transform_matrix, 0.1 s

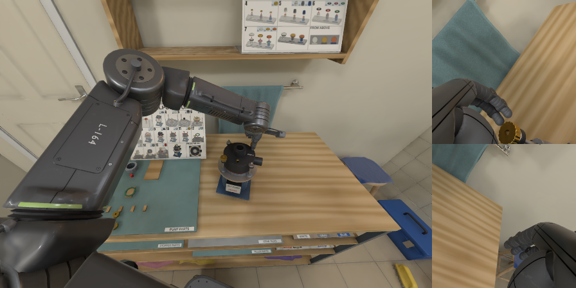R 419 -385 382, 0 0 -100, 100 0 0, 81, tips 13 -10 103, 18 89 104, 3 90 105, -11 90 102, -24 88 86. L 592 12 226, 0 1 -100, -100 0 0, 35, tips 12 -15 104, 20 -63 105, 6 -63 105, -8 -34 55, -18 -32 49. Base. Head 18 42. Camera 133 24 614, 71 23 -67, 31 -95 0
right matrix: -0.001 1.000 -0.002 0.419 1.000 0.001 0.001 -0.385 0.001 -0.002 -1.000 0.382; gripper: 0.081; thumb: 0.013 -0.010 0.103; index: 0.018 0.089 0.104; middle: 0.003 0.090 0.105; ring: -0.011 0.090 0.102; little: -0.024 0.088 0.086
left matrix: -0.001 -1.000 0.001 0.592 -1.000 0.001 0.006 0.012 -0.006 -0.001 -1.000 0.226; gripper: 0.035; thumb: 0.012 -0.015 0.104; index: 0.020 -0.063 0.105; middle: 0.006 -0.063 0.105; ring: -0.008 -0.034 0.055; little: -0.018 -0.032 0.049
base: 0.000 0.000 0.000
head: 0.313 0.731

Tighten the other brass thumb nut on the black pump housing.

right matrix: -0.001 1.000 -0.002 0.419 1.000 0.001 0.002 -0.385 0.002 -0.002 -1.000 0.382
left matrix: -0.001 -1.000 0.002 0.592 -1.000 0.001 0.006 0.012 -0.006 -0.002 -1.000 0.225; middle: 0.005 -0.062 0.105; little: -0.018 -0.032 0.050
